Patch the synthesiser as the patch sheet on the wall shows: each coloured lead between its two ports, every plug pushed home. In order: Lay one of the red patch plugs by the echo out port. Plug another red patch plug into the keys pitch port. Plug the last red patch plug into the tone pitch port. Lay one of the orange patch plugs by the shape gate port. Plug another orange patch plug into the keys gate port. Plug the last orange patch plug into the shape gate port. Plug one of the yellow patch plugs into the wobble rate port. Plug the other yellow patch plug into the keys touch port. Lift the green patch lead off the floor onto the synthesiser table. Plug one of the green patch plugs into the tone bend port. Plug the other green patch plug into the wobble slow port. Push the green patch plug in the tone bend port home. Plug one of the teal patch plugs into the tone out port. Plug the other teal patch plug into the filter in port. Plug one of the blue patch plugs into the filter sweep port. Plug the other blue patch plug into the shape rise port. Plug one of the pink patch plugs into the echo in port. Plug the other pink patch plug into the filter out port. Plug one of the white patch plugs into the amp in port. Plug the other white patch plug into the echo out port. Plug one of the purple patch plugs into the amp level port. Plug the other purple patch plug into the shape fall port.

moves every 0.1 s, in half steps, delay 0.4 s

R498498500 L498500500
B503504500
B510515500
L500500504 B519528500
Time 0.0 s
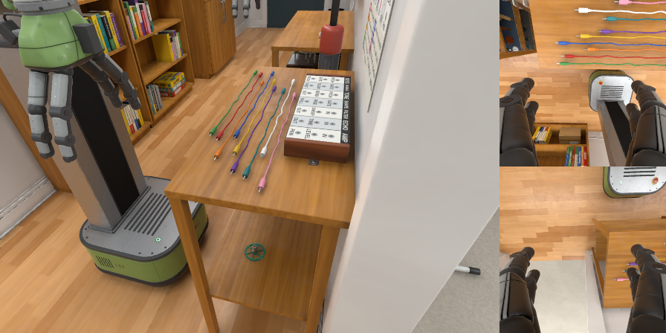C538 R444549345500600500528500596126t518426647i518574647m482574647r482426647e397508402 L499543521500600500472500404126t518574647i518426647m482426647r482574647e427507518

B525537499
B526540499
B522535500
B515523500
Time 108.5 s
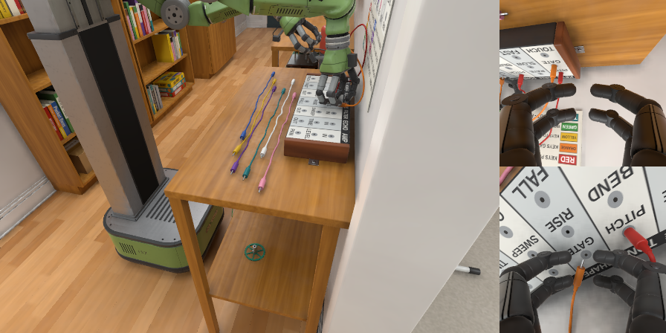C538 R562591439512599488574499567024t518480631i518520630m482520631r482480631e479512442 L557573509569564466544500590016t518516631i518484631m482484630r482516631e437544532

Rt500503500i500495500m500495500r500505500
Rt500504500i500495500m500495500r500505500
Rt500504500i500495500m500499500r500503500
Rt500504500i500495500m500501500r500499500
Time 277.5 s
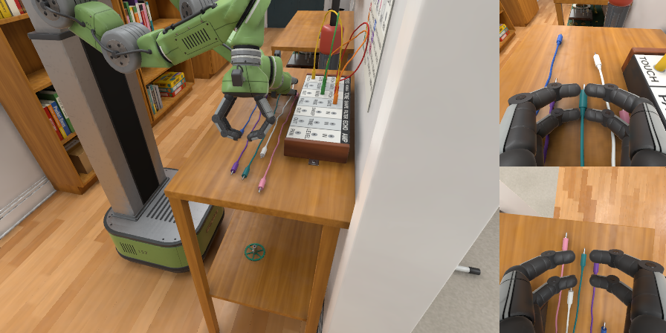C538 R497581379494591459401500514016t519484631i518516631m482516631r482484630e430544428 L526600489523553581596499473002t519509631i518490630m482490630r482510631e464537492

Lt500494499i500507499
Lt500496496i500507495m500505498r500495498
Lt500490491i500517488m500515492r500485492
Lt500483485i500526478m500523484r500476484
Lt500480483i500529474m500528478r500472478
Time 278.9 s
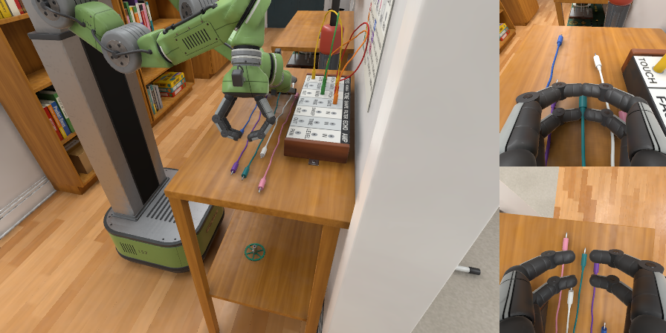C538 R497581379494591459401500514016t519484631i518516631m482516631r482484630e430544428 L526598489522555580596500473000t519504631i518495631m482491631r482510631e463537493

L497484494473500507500
L498484496473500509500
R498498502492500501500 L498486496473500509500
R498500504480500502500 L498486496473498507500
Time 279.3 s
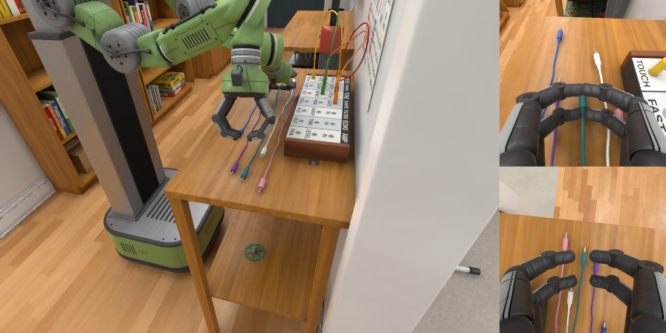C538 R497581379494591459401500514016t519484631i518516631m482516631r482484630e430544428 L526595488520568571596500473000t519504631i518495631m482491631r482510631e460539499

R498502504468500503500 L496486496473498507500
R499504506458500507500 L496486496473500509500
R499506508452500507500 L498488496477500507500
R499504506451500507500 L500490496481500506500
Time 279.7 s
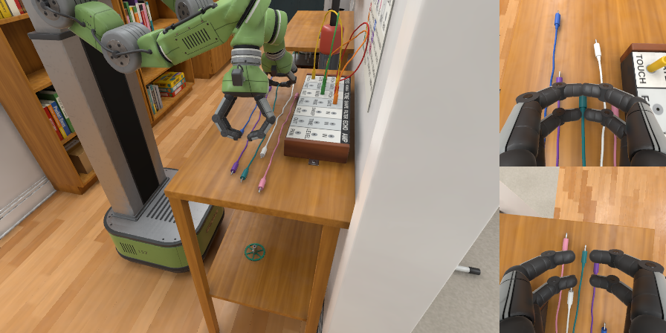C538 R497581379494590457401500514016t519484631i518516631m482516631r482484630e430545429 L525592486516582555596500472000t519504631i518495631m482491631r482510631e458539504

R501504506456498505500 L498494496488500503500
R501504506466498504500
R498502504478500502500 L498498500498500500500
R498500502490500501500 L498498500
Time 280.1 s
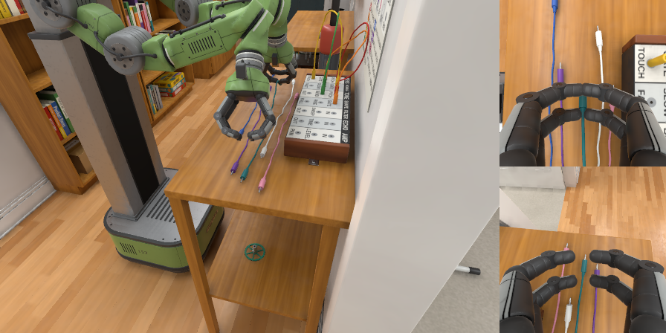C538 R497581379490574433401500515016t519484631i518516631m482516631r482484630e428548434 L525589485511592538596500473000t519504631i518495631m482491631r482510631e457538509

hold
hold
hold
hold
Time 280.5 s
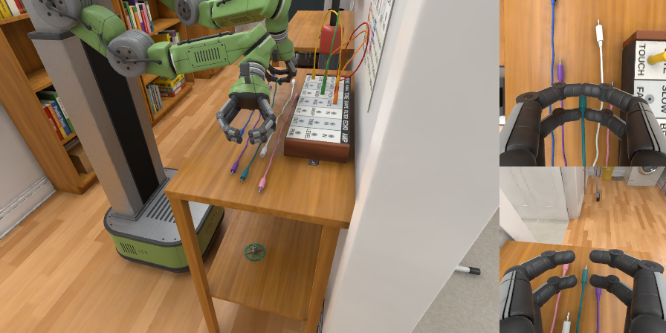C538 R497582380488554417401500514016t519484631i518516631m482516631r482484630e428550437 L525589484510594533596500473000t519504631i518495631m482491631r482510631e457538510

hold
R496500498
hold
L498498500
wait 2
R498518498500510500500
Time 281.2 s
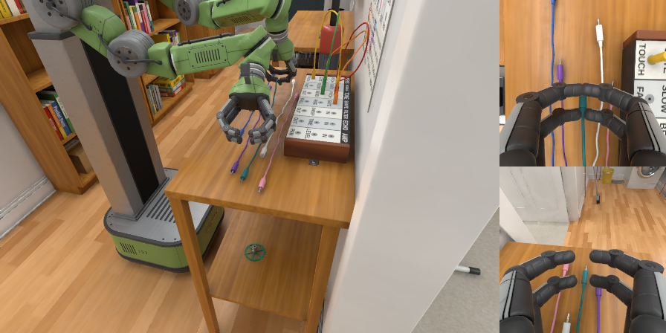C538 R497582380488553416401500514016t519484631i518516631m482516631r482484630e427550437 L524589484510594533596500473000t519504631i518495631m482491631r482510631e457538510

R498538496500518500500
R497550494500520500500
R498552496500516500500
R498544498500510500500
R498534500
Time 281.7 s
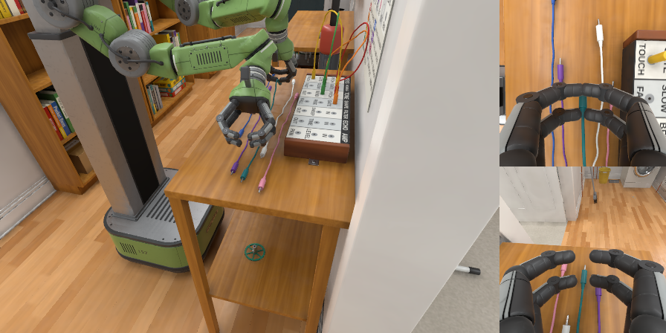C538 R497585379484553417402500519016t519484631i518516631m482516631r482484630e429550436 L524589484510594533596499473000t519504631i518495631m482491631r482510631e457538510

R496524500
R496514500
R498506502
hold
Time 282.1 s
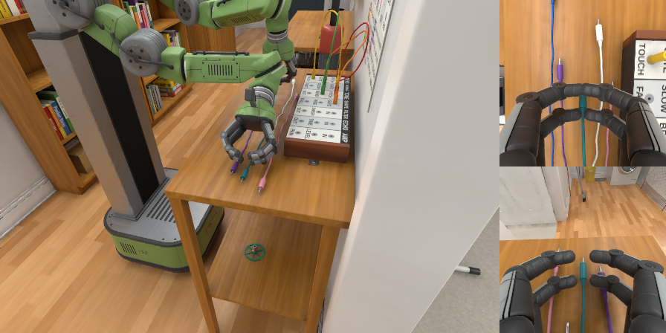C538 R497595378475553419404499529016t519484631i518516631m482516631r482484630e436549435 L525589484510594533596500473000t519504631i518495631m482491631r482510631e457538510

hold
Rm500501501
hold
Rt500497500i500503500m500504501r500497500
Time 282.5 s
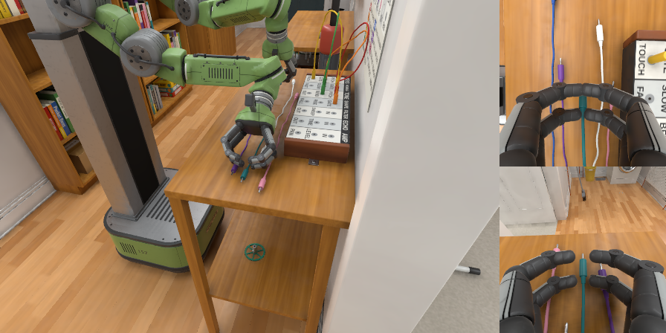C538 R497597378476553419404500529016t519484631i518516631m482515630r482484630e436550435 L524589484510594533596499473000t519504631i518495631m482491631r482510631e457538510

R494506501t500492500i500508500m500511501r500491500
R492506501t500492500i500508500m500513501
R490504503m500513502
R488506503m500510502
R488506503
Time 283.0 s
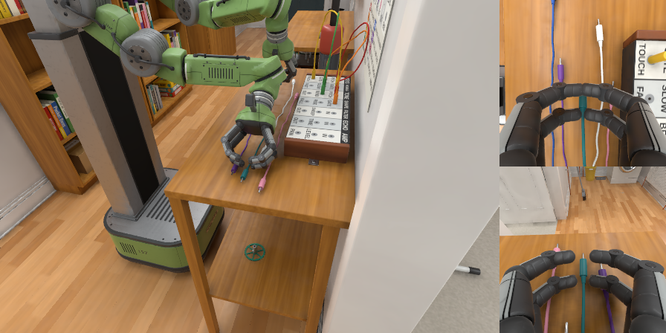C538 R497597378476553419404500528017t519483631i518516631m482515630r482484631e436550435 L524589484510594533596500473000t519504631i518495631m482491631r482510631e457538510

R488506503
R490506503
R490504503
R490496503m500504503
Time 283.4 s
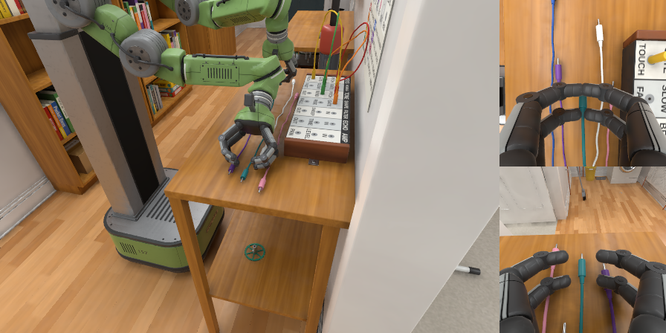C538 R496597378476553419404499528033t519476631i518524631m482526630r482476631e435550435 L524589484510594533596500473000t519504631i518495631m482491631r482510631e457538510

R492488503
R496488502m500501502
Rm500497500
Rm500495499
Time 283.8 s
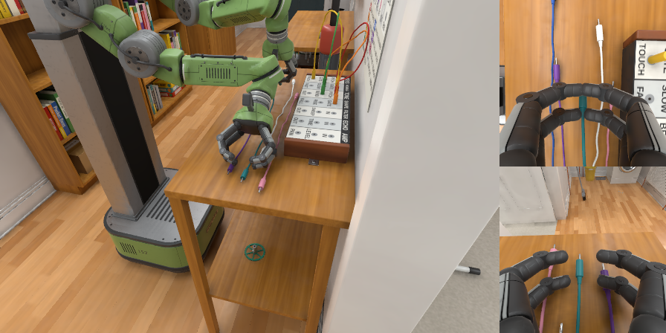C538 R495597379476553419404500528033t519475631i518524631m482527630r482476631e434550435 L524589484510594533596500473000t519504631i518495631m482491631r482510631e457538510

hold
Rm500497499
hold
Rm500499499
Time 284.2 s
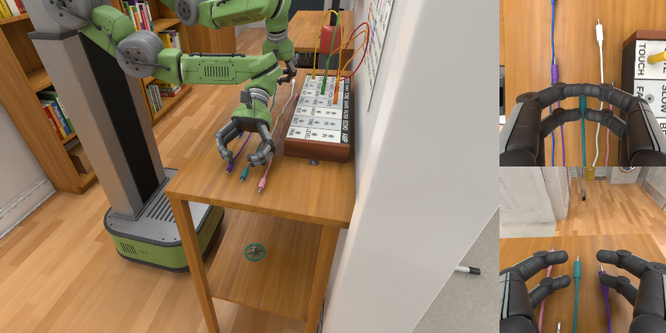C538 R494595379476553419404500529033t519475631i518524631m482529632r482476631e433550436 L524589484510594533596500473000t519504631i518495631m482491631r482510631e457538510

R500498500
hold
hold
hold
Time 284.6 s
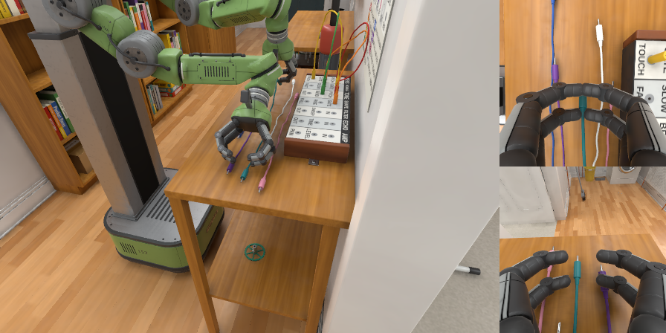C538 R494595379476553419404500529033t519475631i518524631m482525631r482476631e433550436 L524589484510594533596500473000t519504631i518495631m482491631r482510631e457538510

hold
hold
hold
hold
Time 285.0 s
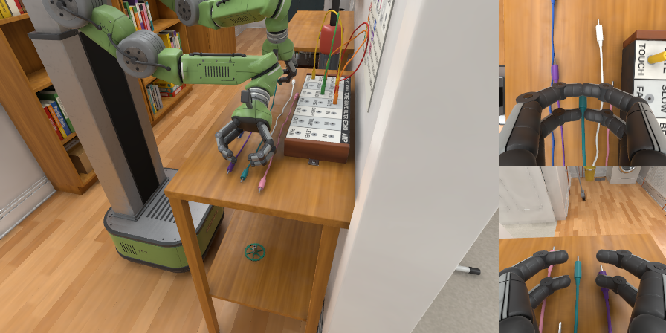C538 R494595379476553419404500529033t519475631i518524631m482524630r482476631e434550436 L524589484510594533596500473000t519504631i518495631m482491631r482510631e457538510

hold
hold
Rt500504500i500496500m500496500r500504500
Rt500505500i500495500m500495500r500505500
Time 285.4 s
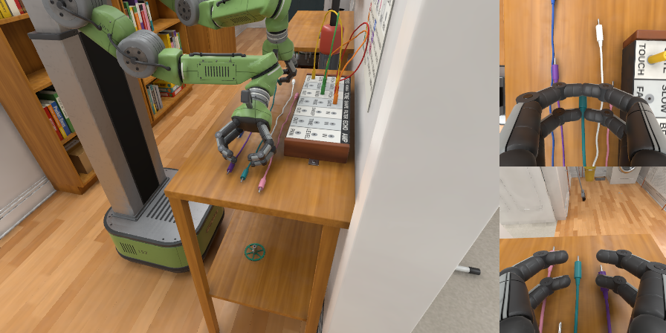C538 R494595379476553419404500529033t519475631i518524631m482524630r482476631e434550436 L524589484510594533596500473000t519504631i518495631m482491631r482510631e457538510

Ri500495500m500495500r500505500
Rt500503500i500495500m500495500r500505500
Rt500502500i500496500m500496500r500504500
Rt500502500
